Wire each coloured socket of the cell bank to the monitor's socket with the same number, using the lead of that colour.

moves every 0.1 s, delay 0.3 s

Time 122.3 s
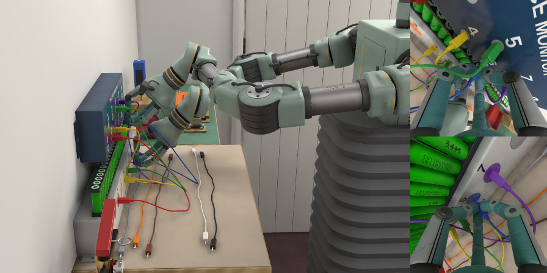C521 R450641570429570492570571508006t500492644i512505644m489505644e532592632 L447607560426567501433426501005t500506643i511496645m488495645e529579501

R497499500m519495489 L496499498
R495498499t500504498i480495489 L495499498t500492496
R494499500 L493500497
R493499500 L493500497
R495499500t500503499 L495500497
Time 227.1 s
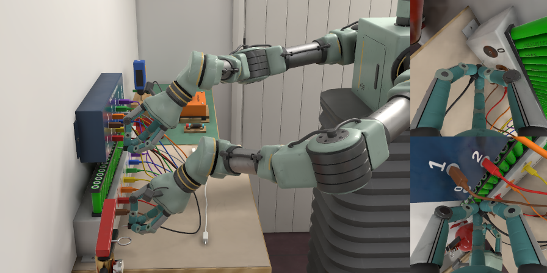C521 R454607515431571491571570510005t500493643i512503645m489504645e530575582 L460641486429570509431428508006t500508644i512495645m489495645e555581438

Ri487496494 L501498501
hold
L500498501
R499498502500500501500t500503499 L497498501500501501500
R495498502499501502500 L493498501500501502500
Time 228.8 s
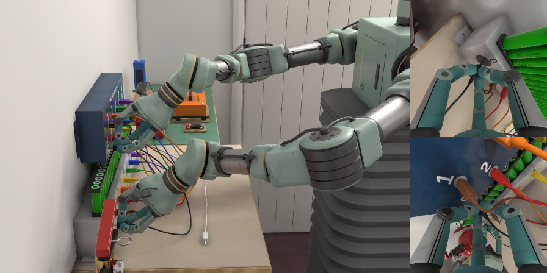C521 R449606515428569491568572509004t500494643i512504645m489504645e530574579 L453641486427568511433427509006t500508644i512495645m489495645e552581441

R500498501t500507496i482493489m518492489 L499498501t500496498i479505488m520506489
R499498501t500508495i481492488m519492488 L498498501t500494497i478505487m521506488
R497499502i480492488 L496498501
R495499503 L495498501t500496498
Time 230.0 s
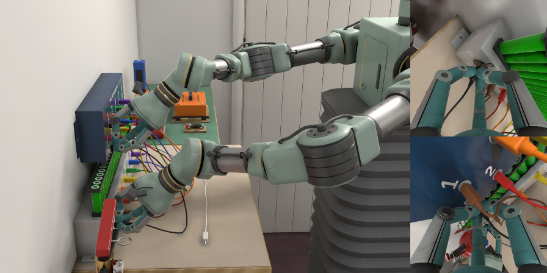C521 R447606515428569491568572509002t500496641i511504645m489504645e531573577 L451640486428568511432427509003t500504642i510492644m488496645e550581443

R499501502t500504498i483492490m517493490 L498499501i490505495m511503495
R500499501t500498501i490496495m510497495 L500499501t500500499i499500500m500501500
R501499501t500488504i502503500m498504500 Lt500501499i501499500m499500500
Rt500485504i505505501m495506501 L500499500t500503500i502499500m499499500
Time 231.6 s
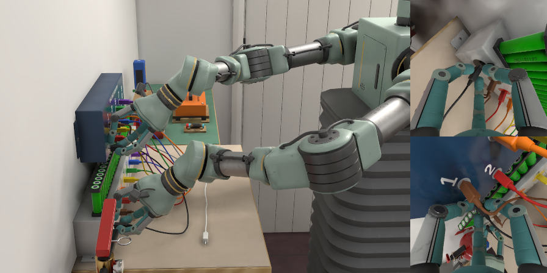C521 R447606515422562492562578508023t500480647i517510647m483510647e530576580 L452641486422562508439421507018t500516645i514491646m485492646e553586441

R513504501498503523500t500504499 L511503503501492523500i501499501
R513504502498504523500t500506498 L512503503501493523500m500499500
R511503501498503519500 L510502502501494519500
R508501500499502512500t500503499 L507501502
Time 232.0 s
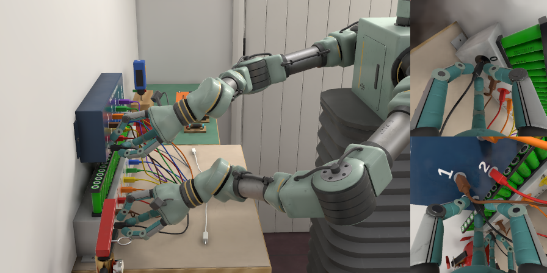C521 R450607515409540495540592503027t500475649i517510647m483510647e531585584 L455642486409541501459409501021t500518646i516490646m484491646e561601440

hold
Lt500501500
Rt500505500i495497500m504498500 L501498502500500501500t500496500i495503499m504502500
Rt500505500
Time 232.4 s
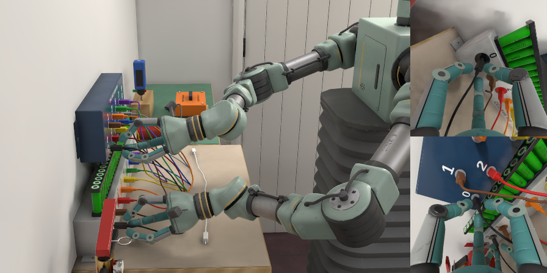C521 R453608515403524497524597501023t500481647i517510647m483510647e532591584 L457642486403525497475403499021t500518646i516490647m484490646e565610443

Rt500506500i495497500m504498500 Li496503500m504503500
Rt500506500i495497500m504497500 Lt500496500i497503500m504503500
Rm504497500 Lt500496500i497502500m504503500
Rt500504498i495497497m505497497 Li497502500
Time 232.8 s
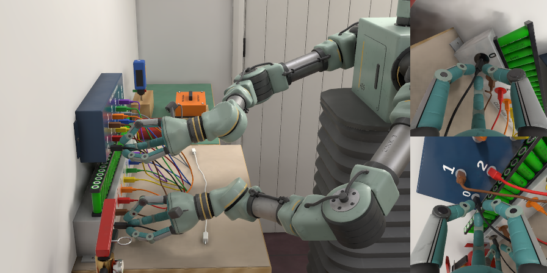C521 R453608515403524497524597501012t500487647i512507647m487508647e532591584 L457642487403524497476403499012t500514646i512493647m488493647e565610443

Rt500511494i486492491m514492492 Lt500493496i490506494m510506494
Rt500499500i499499500m501500500 Lt500486492i481511487m519511487
R500499502t500501500i497499499m502499499 L500499500t500490495i484509490m515508490
R498500502t500506497i491495495m509496495 L498499499t500491495i483509489m517508489
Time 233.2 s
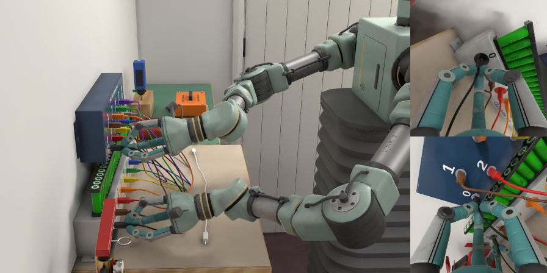C521 R453608515403524497524597501002t500492645i508505645m491504645e532591584 L457642487403524497476403499004t500510645i509495646m491496646e565610443

R495500503t500512493i484491489m515492490 L495499499t500490495i481510488m518509488
R493499503t500510495i486492491m514493492 L492498499t500488493i480511486m520510486
R491499504m513493493 L490498499t500487493i478512484m522511485
R489499505t500511494i485491490m515492491 L488497500t500487492i476513482m522512483
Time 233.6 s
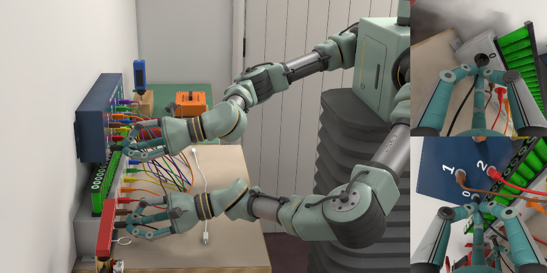C521 R452608515403524497524597501001t500493645i508504645m492504645e532591584 L457642486403524497476403499001t500507644i509496646m492496646e565610443

R487500505 L486497500t500488493i477512483m522512484
R485500505t500509495i486492491m514492491 L485497500i478512484
R487500505i487492492m513493492 L485496500t500489494m521512485
L488497500
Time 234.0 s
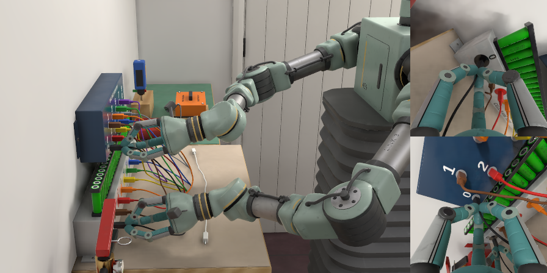C521 R451608516403524496524597501000t500493645i507504645m492505645e532590584 L456642486403525497475403499001t500506643i509496646m492496646e564610444

Ri486491491m514492491
R488500505
Lt500490494i478512485
Rt500509495i485491490m515491490 Lt500491495i479512486m520512486
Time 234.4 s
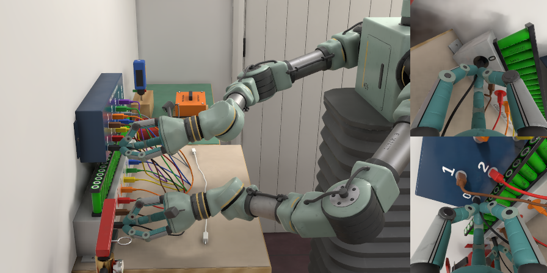C521 R451608515403524496524597501000t500494644i508505645m492505645e532590583 L455642486403525497475403499001t500505643i509495646m492495646e563610444

R489500505 L489497500
R496499503t500505497i489493494m511493494 L495498500t500495497i484509490m515509490
R502499501t500496501i499499499m502499499 L501498501t500504501i496502497m503502497
R503499501t500490502i506503501m494503501 L502498501t500511503i504497500m495497500
Rt500489503i507504502m493504502 L502498501t500512504i506496501m493496501
Rt500490502i507504502m493504502 Lt500513505i506495501m493495502
R505496502t500493501i505503501m495503501 L503497501t500511503i506496501m494496501
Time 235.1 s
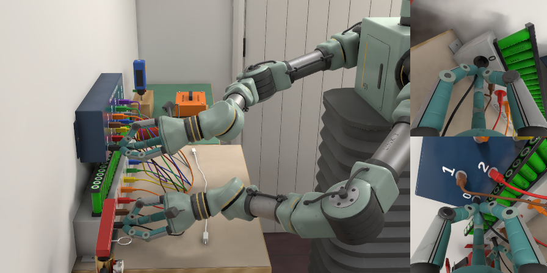C521 R451608515403524497524597501002t500492644i508505645m491505645e532590583 L455642486403525497475403499002t500506643i509496646m491495645e564610444

R509495502t500495500i505503500m496503500 L508495501t500506500i505497500m495497500
R512494501 L511494501500500500500t500502499
R513492501500500497500t500499500i502501500 L513491501500500497500
R514488501500500494500 L514488501500500494500t500499500
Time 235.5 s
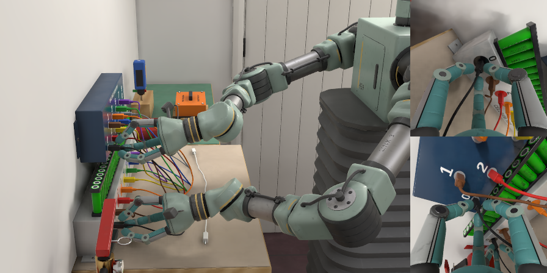C521 R451608516403524497524597501022t500480647i516509647m484509647e532591584 L455642486403525497476403499023t500521647i516490647m484490647e564610443

R517482502500500489500e496489502 L517481502500500490500
R522475502500500486500e495484500 L521475502500500486500
R529468503500500482500e496484498 L528468501500500482500
R534464506500501480500e498486494 L533464502501499479500
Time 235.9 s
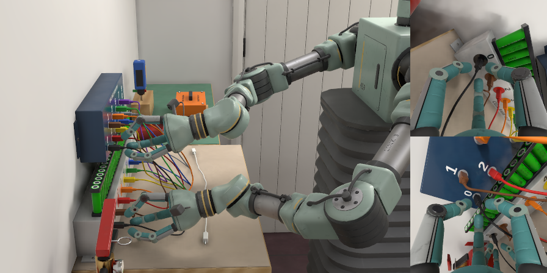C521 R455606515404528497528596501027t500478647i518511647m482511647e532590585 L459640486404528497472404498027t500521646i519489646m481489646e566607440

R536468516500504479500e500493494 L536464502502495478500
R534476529499508480500e501501496 L535467502502491479500
R529488544499513482500 L530474502503486482500
R523498553498516486500 L524480502503483485500
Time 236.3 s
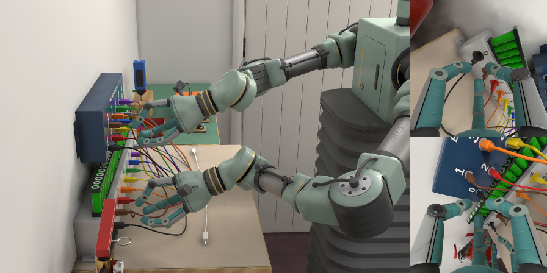C521 R464597517412547497547588501027t500478647i518511647m482511647e531586585 L468631486411546496454411497027t500521647i519489646m481489646e565596434

R515503550499515491500 L517487503502484490500
R510505540499513494500 L511492502501487494500
R507506530500510497500 L508496502501490496500
R507505524500509498500e505513502 L507497501501491497500
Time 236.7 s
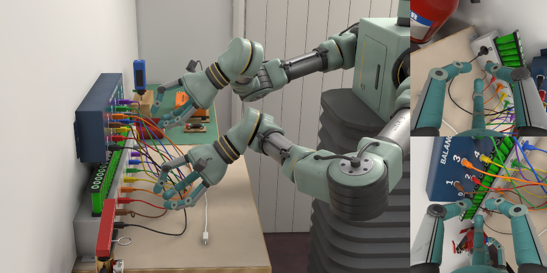C521 R474594532424564509563577491027t500478647i518511647m482511647e532592586 L479623486425564485438423484027t500521647i519489647m481489646e560590436

R507505523500508498500e490487525 L507497501501492498500
R508508533499511497500e476456552 L508497502501489498500
R510513548499515497500e471435571 L510498504501485497500
R511519562499519496500e478432572 L512499506501481497500
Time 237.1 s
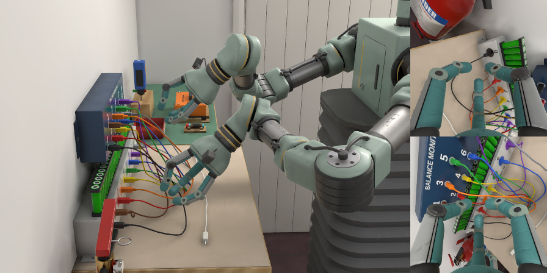C521 R475596540427566515564575485027t500478647i518511647m482511647e534597587 L481622486429567478437426478027t500521647i519489647m481489646e557589439

R513521566498521496500e488439562 L513500507501479497500
R513523564498521496500e495446550 L514501507501478497500
R514524562498521496500e500454542 L515503507501478498500e477485524
R513525561499521497500e503460537 L515503507501478498500e476473523
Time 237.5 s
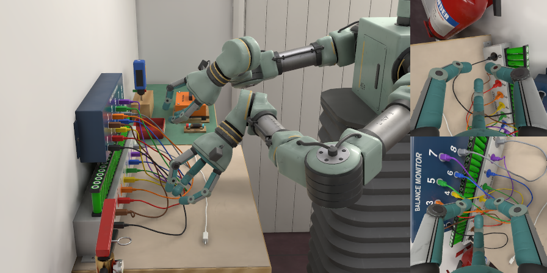C521 R478601555432568526563573474027t500478647i518511647m482511647e526576609 L484622486436570468439428466027t500521647i519489647m481489646e552589444

R513525561499521497500e505473533 L516504508501478499500e475461525
R514527560499521498500 L518505511501477498500e475460528
R516529559499521498500 L519507512501477498500e476459531
R517531557499520498500 L519508513501477498500e478463534
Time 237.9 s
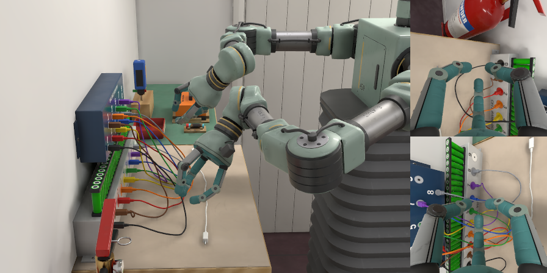C521 R482610578443571542556571456027t500478647i518511647m482511647e526561623 L489624488449572453449431449027t500521647i519489647m481489646e544581451

R517532555499520498500 L520510514501477498500e481469534
R517535552499520498500 L520513515501477499500e483479535
R516539549499520498500 L520518516501478499500
R513546539499516498500 L515528514501483499500
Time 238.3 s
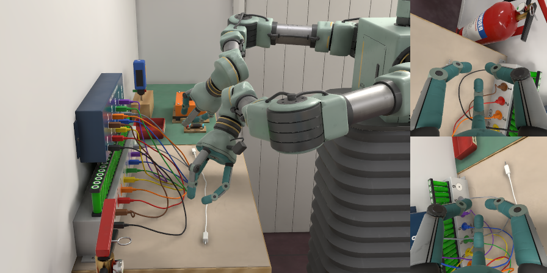C521 R487619595454572551547569445027t500478647i518511647m482511647e528561633 L495627492462573443460432438027t500521647i519489647m481489646e537568461

R507549527499511499500 L508537510501488499500
R500547514500506500500 L501542505
R495542506 L496541502
R493532501 L493532499e504538503
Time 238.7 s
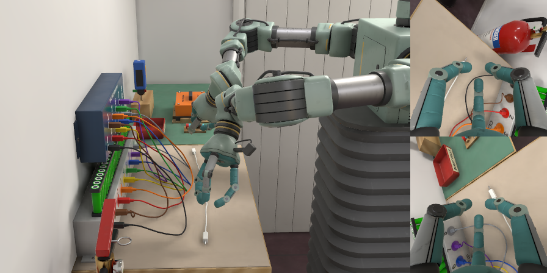C521 R492633611467574559536567435027t500478647i518511647m482511647e531569641 L501634497477574437475433430027t500521647i519489646m481489646e533567471

R492522500 L493523498
R495516501 L495516498
R497513501 L498513498
R500509501 L500509499
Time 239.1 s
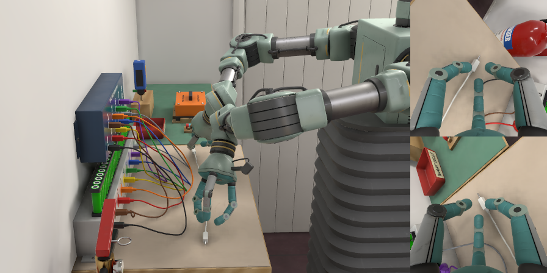C521 R489648613470574560534567434027t500478647i518511647m482511647e532579640 L499648497480574436477433429027t500521647i519489646m481489646e533579473

hold
R501501500 L501501499
R501499500
hold
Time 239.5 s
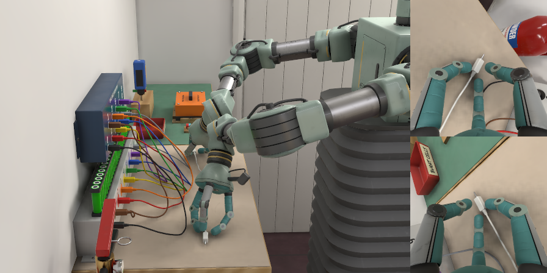C521 R488652614470574560534567434027t500478647i518511647m482511647e532583639 L498652497480574436477433429027t500521647i519489646m481489646e534583473

Ri500501500
Li500500501m501500500
Lm501500501
R501499500500501500500 L501499500500499500500
R501498500500502500500m499501501 L501499500500498500500i500499500
R501498500500503500500 L501498499500497500500
R501498500500503500500 L501498499500496500500
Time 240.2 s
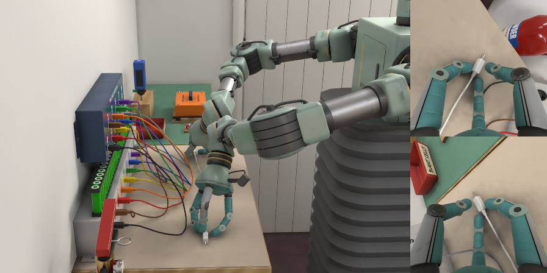C521 R488652614470574560533567434026t500478647i518510646m482510646e532583639 L498652497480575437477433429026t500521647i518490647m482490647e534583473

R500498500500504500500 L501498499500496500500m499499500
R501498500500504500500 L501498500500495500500m499499500
R501498501500504500500 L501498499500496500500
R501498503500504500500 L501498497500496500500m499499500
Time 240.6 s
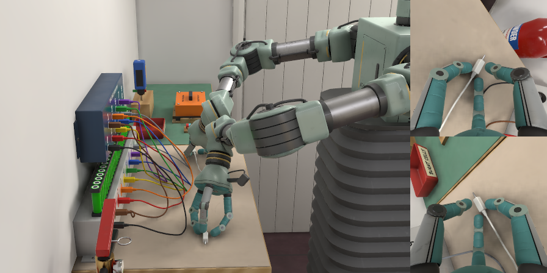C521 R488652614472574561531567433027t500478647i518511646m482511647e532583638 L498652496482575436480433428026t500521647i518489647m482490647e534582474

R500499506 L501498494
R500499509t500502500i499499500m502499500 L501499491500498500500t500498500i499501500m502501500
R501501508t500505500i496498500m505497500 L502501492t500495500i496503500m505503500
R501502505t500505500 L502503495t500495500
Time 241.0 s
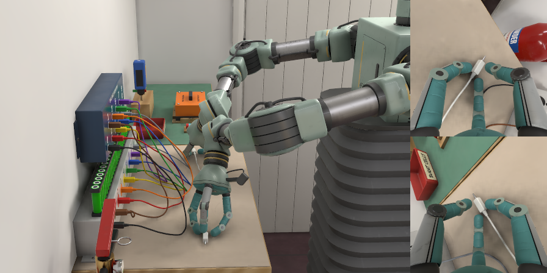C521 R488651615475574562528567431027t500478647i518511646m481511647e531582638 L498652496485575435483433427027t500521647i518489647m481489647e533581474

R501502502t500504500i496498500 Lt500499499i498501499m502501499
R501501501t500504499i496498499m505498498 Lt500495498i494503497m506503497
Rt500501500i499500501m501500500 Lt500492497i489505495m511505495
R501500500t500502500i501501501m500501500 Lt500490496i488506494m512506494
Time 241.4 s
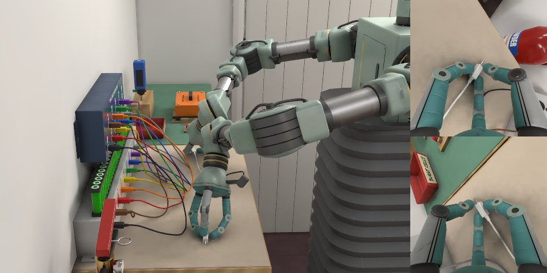C521 R488652617475574562528567431016t500484647i514508646m486507647e532583639 L498652494486575435484433427017t500517646i515492646m486493646e534582473

Rt500504500 Lt500494497i490504495m510505495
Rt500505500 Lt500497498i489504494m511504494
Rt500501499i497499499m503499499
Rt500503497i492497496m508497496 Lt500499500
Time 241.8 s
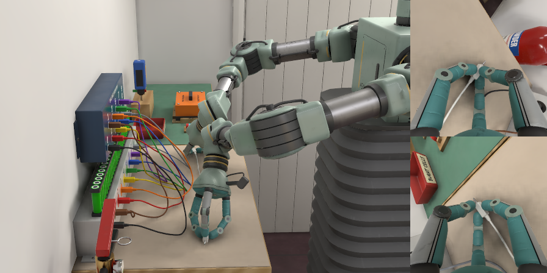C521 R488652617475574562528567431012t500487647i513507646m487506646e532583639 L498653494486575435484433427006t500508643i512496644m488496645e534582473

Rt500506496i488494494m512494494 Lm512503495
Rt500507496i487494493m513494493 Li488503495
hold
hold
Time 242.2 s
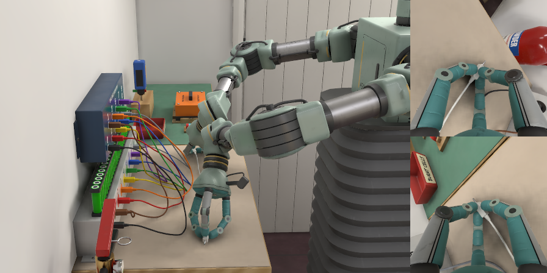C521 R488653617475574562528567431007t500491644i512505645m488505645e532583639 L498653494486575435484433427006t500508643i512496644m489496644e534582473

R501495500 L501496500m512502494
R501492499t500503499m513496494 L501493500
R502487497i487496494 L501488503i488502494
R503484494t500502499m513497493 L502484505
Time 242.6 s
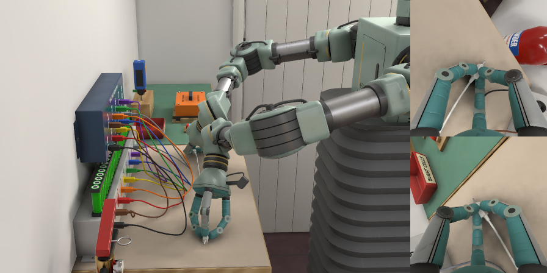C521 R488653617475574562528567431005t500493643i512504645m488504645e532583639 L498653494486575435484433427006t500508643i512496645m489496645e534582473

R503486493 L502486506
Ri487497493
Ri486497493 L501496502
hold
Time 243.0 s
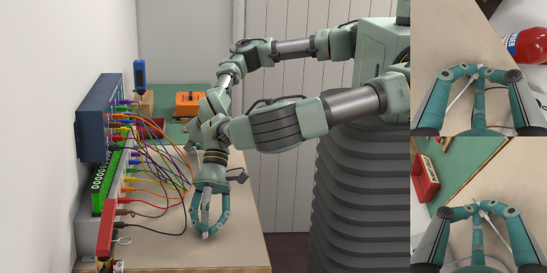C521 R488648615475574562528567431005t500493643i512504645m489504645e531580639 L498648495486575435484433427006t500508643i512496645m489496645e533579473

Li487502494
hold
R502498500m513498494 L502498500500501500500m513502494
R505497500500498500500i486498493 L504497500500503500500
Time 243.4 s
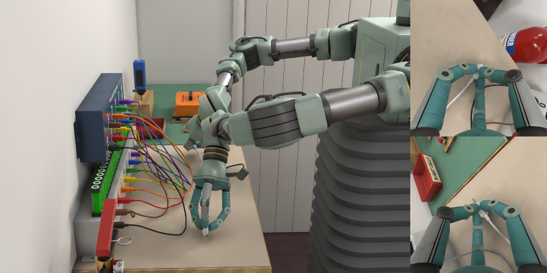C521 R488648615475574562528567431005t500493643i512504645m489504645e531579638 L498648495486575435484433427006t500508643i512496645m489496645e533578474

R509496500500495500500 L506496500500506501500
R515495499500491501500m514497493e505503512 L509495500500510501500
R520493498500487501500 L511493502500514501500
R525492497500484501500i485498492 L514491504500518500500
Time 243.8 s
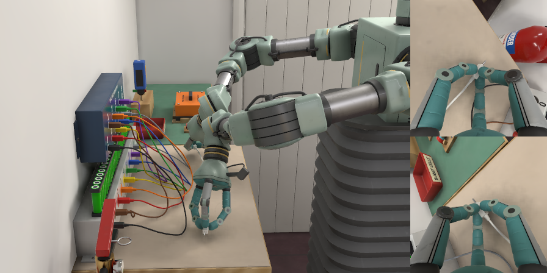C521 R489648615474574562529567432005t500493643i512504645m489504645e531579639 L498648495484575435482433428006t500508643i512496645m489496645e533578473

R525490497501481501500m514498493 L514486509500521500500e505502487
R521487498501479501500t500501499 L510480516499523500500i487501493m513501493
R513485499501478501500 L503473524499523501500
R501484502501479501500t500501500 L494465534499523501500t500499500i486501493
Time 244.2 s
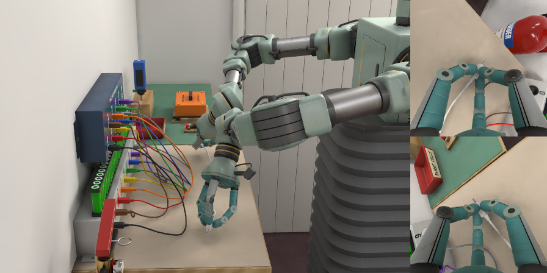C521 R496646614463574556540568438005t500493643i511504645m489504645e534578645 L502645497472574439469433432006t500508643i512496645m489496645e535577469

R492483504501480501500 L487458541500522501500t500500501
R485483505501481501500 L482454546500521500500
R483482505500482501500 L481453547500520500500e493488520
R482482504500482501500 L481453548500520500500t500500499
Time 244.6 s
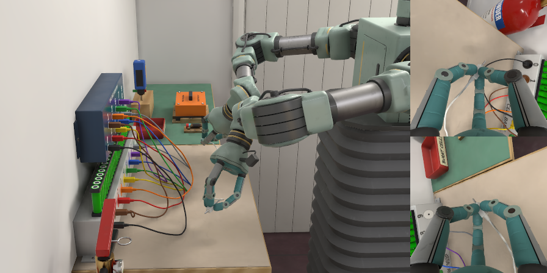C521 R497641614449573547553569450005t500493643i512504645m489504645e538578653 L500635507456574448453432443006t500508643i512495645m489496645e533573470

R483481503500482501500m515497493e515500521 L482454548500519501500
R484482502501482501500e514500520 L483454548500519501500
R485483502501483501500e513499519 L484455549500519501500e493483527
R486482502501483501500i484498492e513495518 L485453549500519501500
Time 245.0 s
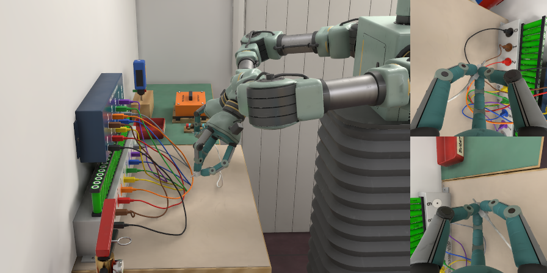C521 R490635616440572535561569462005t500493643i512505645m489504645e543578661 L493620523446574460441432455006t500508643i512495644m489496645e531567477

R486482501500483502500t500501500m515497492e513493517 L486454550500519501500
R487483500500482502500t501500500 L487455551500519501500
R487484499500482502500i485498492m515498492 L487456551500519501500t500501500m514502493
R487485499501482501500 L486457551500519501500t500501501
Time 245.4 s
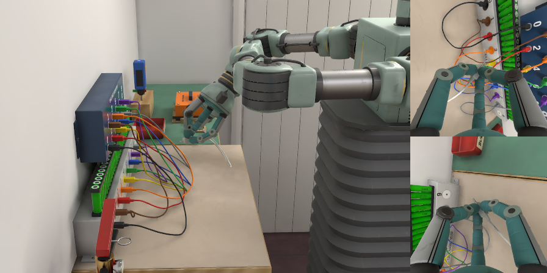C521 R485630616434571523567570475005t500493644i511505645m489504645e547577667 L487606540438573472434432469006t500508643i512495644m489496644e529561486

R486487499501483501500 L486458552500519501500
R485489498501483501500 L484460553500520501500
R482493497501482501500 L481464554500520501500
R478498497501482501500 L476471554500520501500
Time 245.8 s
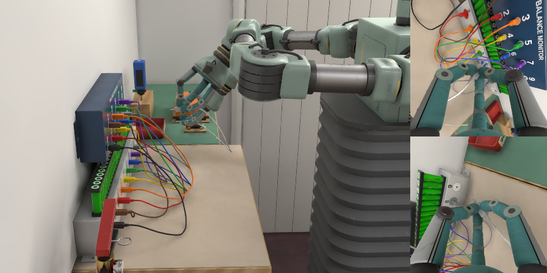C521 R480626616430570510570571489005t500493644i512505645m489505645e552574673 L482592558433573486429432484006t500509643i512495644m489496644e528560497

R472507497500484501500 L469482549500518501500i486502493
R465519495500488501500 L460501537500513501500
R461529494t500499500i484498492 L454519523500508501500
R462533494 L454530511
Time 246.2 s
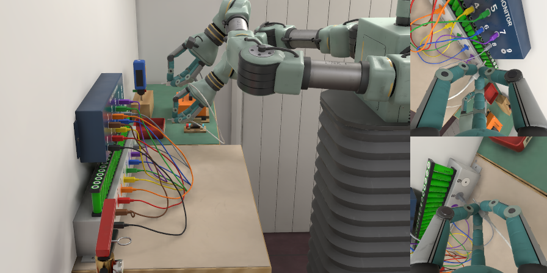C521 R473625615428570497570572503005t500493644i512505645m489505645e554574675 L474582576432573501427432500006t500509643i512495644m489496644e529561511

R466531495500499500500m515498493 L459531503
R474525496 L469526500
R482517497t500500501 L479519499
R491509498 L489511499
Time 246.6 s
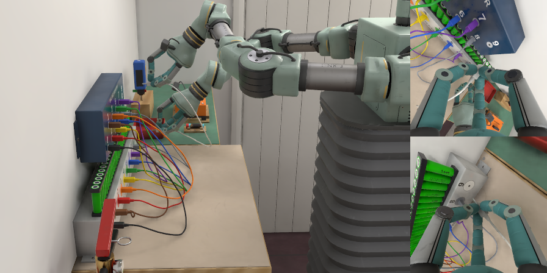C521 R460636613429570492569572508005t500492643i512505645m489505645e549579668 L458589583432573505427432505006t500509643i512495644m489496644e530566520

R497503498
Rm515498492
hold
hold
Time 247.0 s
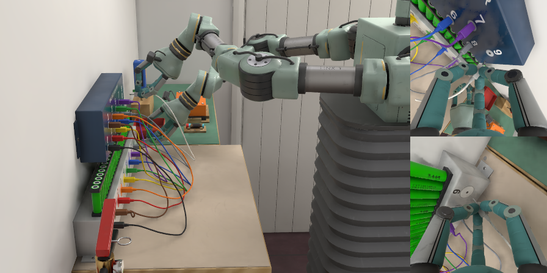C521 R455641613429570492569572508005t500493644i511505645m489505645e546582665 L452595583431573505428431506006t500509643i512495644m489496644e531568522

hold
Rt500499500m515498493
L503498497
R502498498
